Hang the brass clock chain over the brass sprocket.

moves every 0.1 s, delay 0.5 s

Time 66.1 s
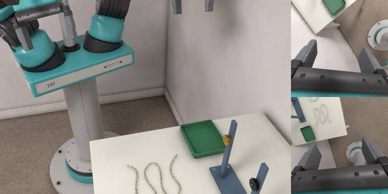C537 R449572402522591465403518486094 L539581465507592462419527552094

hold
R504503498500500501500
R509507496499500502500
R517514493499499503500
R525520490498499504500
R531525487497499505500
R534527485497499505500
R536529485496500505500
R536529485495499505460
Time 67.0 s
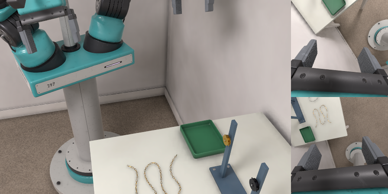C537 R452574401520591465402516486094 L539581465507592462419527552094

R536530485495499504460
R536530485495499503460
R536531485494499502460
R535531484494499502460
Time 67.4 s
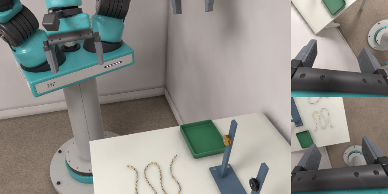C537 R464584395515592462402509484094 L539581465507592462419527552094

R535532484494499501461
R535532485493499500500
R534532486493499500500
R533532486493499499500
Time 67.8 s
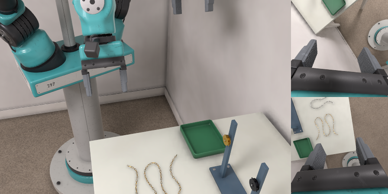C537 R482599388508589455402500483066 L539581465507592462419527552094

R533534485492498498500
R533535486492498498500
R531536487493498497500
R529536487492497496500
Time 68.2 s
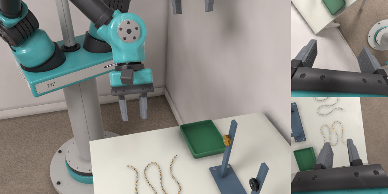C537 R495611381507585448402497482034 L539581465507592462419527552094

R527537488492497495500
R523534491494497495500
R516527493496498497500
R510520495
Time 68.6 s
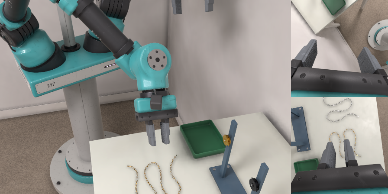C537 R512628374509579439402496480022 L539581465507592462419527552094

R505511497
R501504499
hold
hold
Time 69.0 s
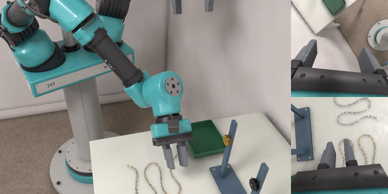C537 R522644369516571432403499476022 L539581465507592462419527552094

hold
R500507498
R501515496
R501520496
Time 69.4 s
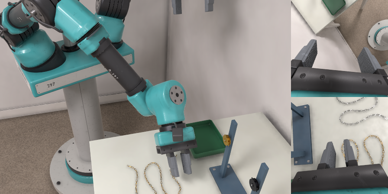C537 R525648368517571431403500476022 L539581465507592462419527552094

R501521498
R501518499
R500512500
R500506500
hold
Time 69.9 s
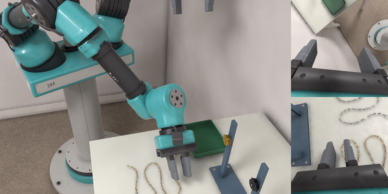C537 R525651367517571431403500476022 L539581465506592462419527552094

R500503500501500500500
R500503500501500500478
hold
hold
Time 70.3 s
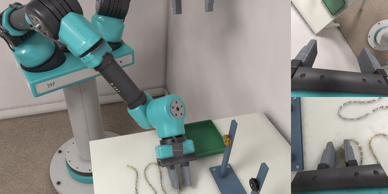C537 R525659367517570431403500476022 L539581465507592462419527552094

hold
hold
hold
hold
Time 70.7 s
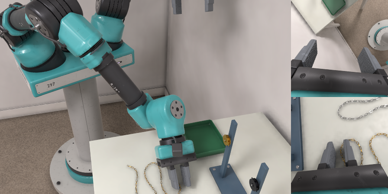C537 R525659367517571431403500476017 L539581465506592462419527552094

hold
hold
hold
hold
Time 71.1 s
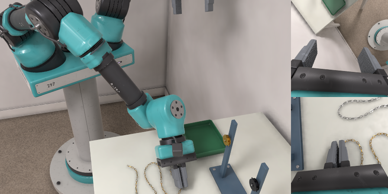C537 R525659367517571432403500476004 L539581465506592462419527552094

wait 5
R499495499
R499486499
R500472499
R501462500
R501453500
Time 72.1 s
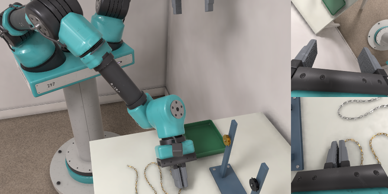C537 R525659367517571432403500476004 L539581465506592462419527552094

R501450499499500500500
R503450496499498498500
R506450494499497496500
R508452491498496495500
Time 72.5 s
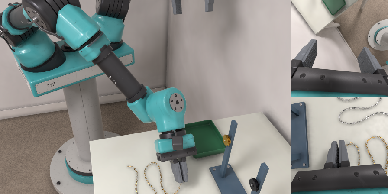C537 R525650366517571432403500476004 L539581465506592462419527552094

R510451490497495494500
R511452488497495493500
R512452488498495493500
R513451489497495493500
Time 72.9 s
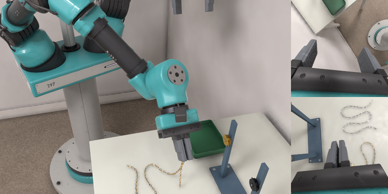C537 R526628365520570431404502474004 L539581465506592462419527552094

R514451491497495493500
R514454493497496494500
R514454495497497495500
R515455496497497496500
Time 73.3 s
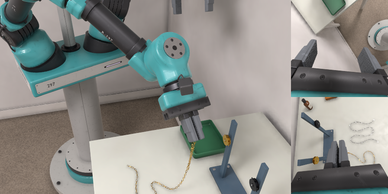C537 R530607361531565430406509467004 L539581465506592462419527552094

R514460497497498496500
R515462499497498496500
R515465499498499496500
R516467499498499496500
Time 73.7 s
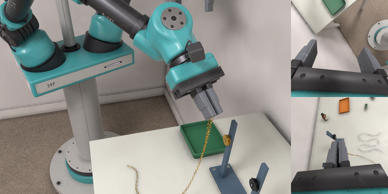C537 R536586357542558430410517460004 L539581465507592462419527552094

R516470500498499497500
R518475500498500497500
R518481502
R516495506500501499500
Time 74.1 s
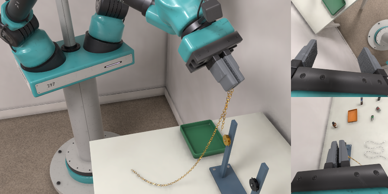C537 R541570356547554430412520456004 L539581465507592462419527552094

R514508511501502500500
R509516514502503502500
R504521515503503503500
R499523514504503502500
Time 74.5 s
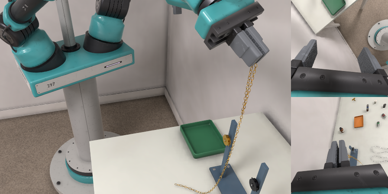C537 R550556356551549429414523455004 L539581465507592462419527552094

R496523513504503502500
R495518510
R497515507502501501500
R497508503
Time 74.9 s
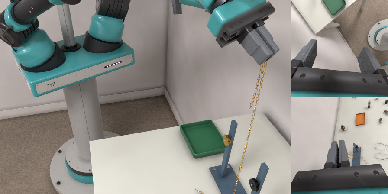C537 R555558360548551428413523458004 L539581465507592462419527552094

R499503501
hold
hold
hold
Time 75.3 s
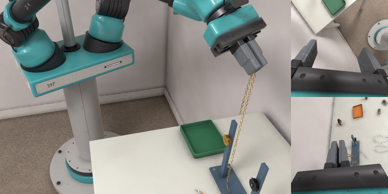C537 R554569366544555429410523462004 L539581465506592462419527552094

hold
hold
hold
hold
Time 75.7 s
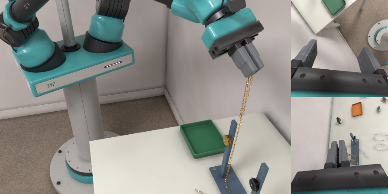C537 R553570366543556430410523463004 L539581465506592462419527552094

hold
hold
hold
hold
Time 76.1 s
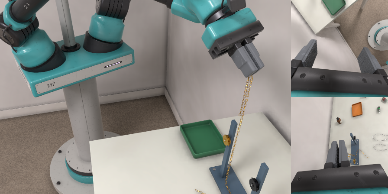C537 R553570366543556430410523463004 L539581465506592462419527552094

hold
hold
hold
hold
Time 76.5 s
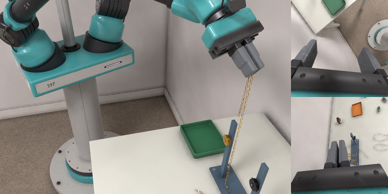C537 R553570366543556430410523463004 L539581465506592462419527552094

hold
hold
hold
hold
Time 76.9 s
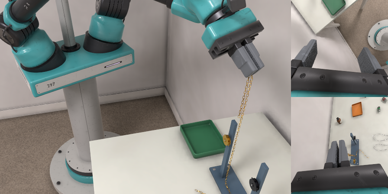C537 R553570366543556430410523463004 L539581465506592462419527552094

hold
hold
hold
hold
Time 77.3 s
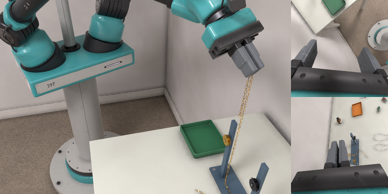C537 R553570366543556430410523463004 L539581465506592462419527552094

hold
hold
hold
hold
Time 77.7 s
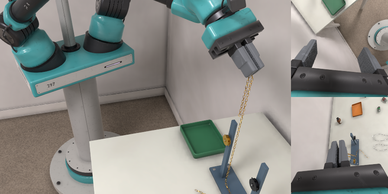C537 R553570366543556430410523463004 L539581465506592462419527552094

hold
hold
hold
hold
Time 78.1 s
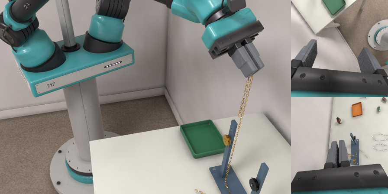C537 R553570366543556430410523463004 L539581465506592462419527552094

hold
hold
hold
hold
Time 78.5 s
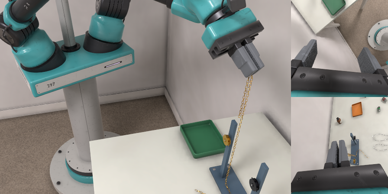C537 R553570366543556430410523463004 L539581465506592462419527552094

hold
hold
hold
hold
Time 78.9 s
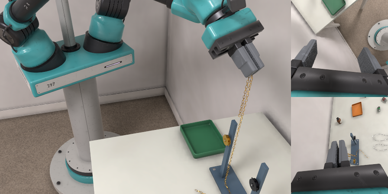C537 R553570366543556430410523463004 L539581465506592462419527552094

hold
hold
hold
hold
hold
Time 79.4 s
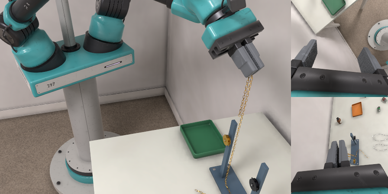C537 R553570366543556430410523463004 L539581465506592462419527552094

hold
hold
hold
hold
hold
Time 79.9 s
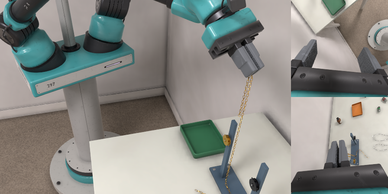C537 R553570366543556430410523463004 L539581465506592462419527552094

hold
hold
hold
hold
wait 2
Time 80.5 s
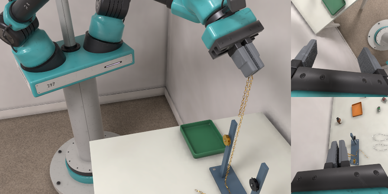C537 R553570366543556430410523463004 L539581465506592462419527552094

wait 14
R497500504
R494500509
R494500513
R495501514
R496502515
R497504515
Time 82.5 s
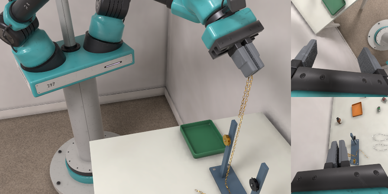C537 R553570366543556430410523463004 L539581465506592462419527552094

R497506515
R496508515501500501500
R496512515501501502500
R496516516501501503500
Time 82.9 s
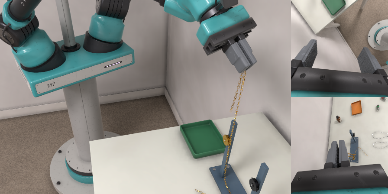C537 R551570371543556429410523463004 L539581465506592462419527552094

R496521515500501504500
R496524514500501504500
R497529513500501505500
R498533511500502506500
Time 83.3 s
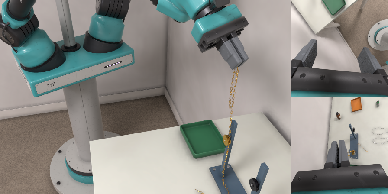C537 R550572377543556429410523463004 L539581465506592462419527552094

R499534509499502506500
R499534508498501507500
R499534506498501507500
R499532504498501506500
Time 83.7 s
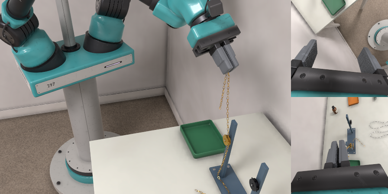C537 R548581385539559429408518465004 L539581465506592462419527552094

R499525502498500505500
R500517501499500504500
R500508500
hold
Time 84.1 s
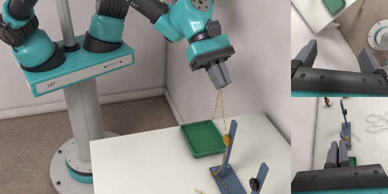C537 R547596389532561427406509466004 L539581465506592462419527552094

hold
hold
hold
hold
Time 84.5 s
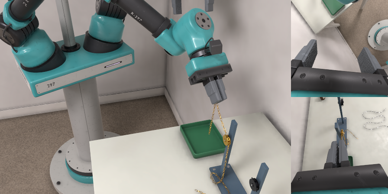C537 R547607390527561426406501467004 L539581465507592462419527552094

hold
hold
hold
hold
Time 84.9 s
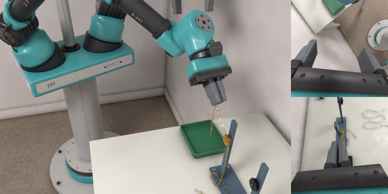C537 R547608390526562426406500467004 L539581465506592462419527552094

hold
hold
hold
hold
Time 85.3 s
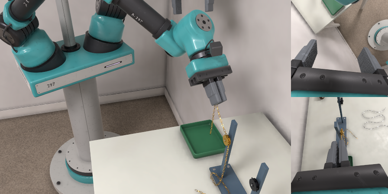C537 R547608390526562426406500467004 L539581465506592462419527552094

hold
hold
hold
hold
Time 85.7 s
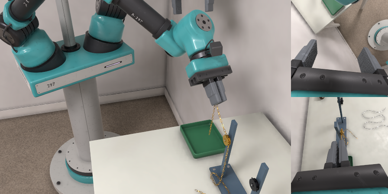C537 R547608390526562426406500467004 L539581465506592462419527552094

hold
hold
hold
hold
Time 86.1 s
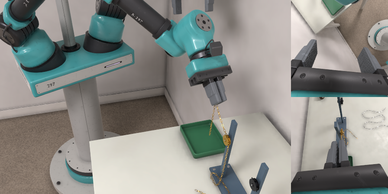C537 R547608390526562426406500467004 L539581465506592462419527552094

hold
hold
R501507498498500500500
R502515496497500499500
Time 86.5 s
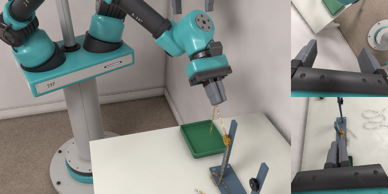C537 R547608390526562426406500467004 L539581465506592462419527552094

R503522494497500499500
R503523493497500499500
R502526493498500499500
R501526493
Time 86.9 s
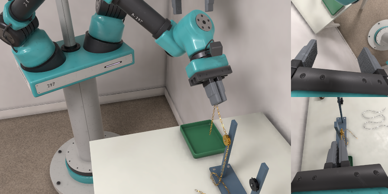C537 R547608390526561425406500467004 L539581465506592462419527552094

R501527494
R501527495
R501527496
R501527497
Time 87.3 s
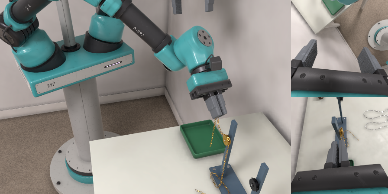C537 R549618387526558423405500468004 L539581465507592462419527552094

R501528497
R500529497
R500529498
R500528499
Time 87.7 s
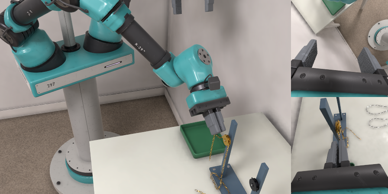C537 R549628385527557423405500467004 L539581465507592462419527552094

R500524499
R500516499
R500509500
hold
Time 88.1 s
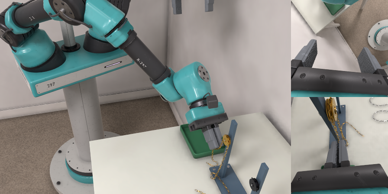C537 R549642384527557422405500467004 L539581465507592462419527552094

hold
hold
hold
hold
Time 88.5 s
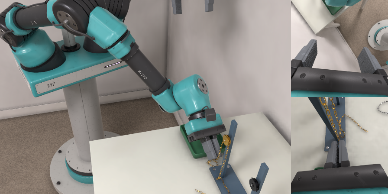C537 R549651383527557422405500467004 L539581465507592462419527552094

hold
hold
hold
hold
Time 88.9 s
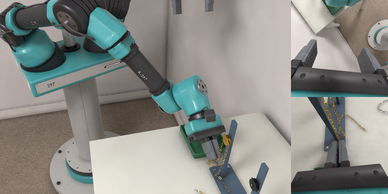C537 R549651383527557423405500467004 L539581465506592462419527552094

hold
R500500500500500500516
hold
hold
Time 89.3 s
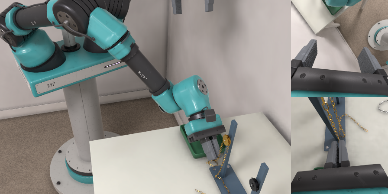C537 R549651383527557423405500467004 L539581465506592462419527552094

hold
R499499502500500500540
R498495507500500500540
R496489513500500500540
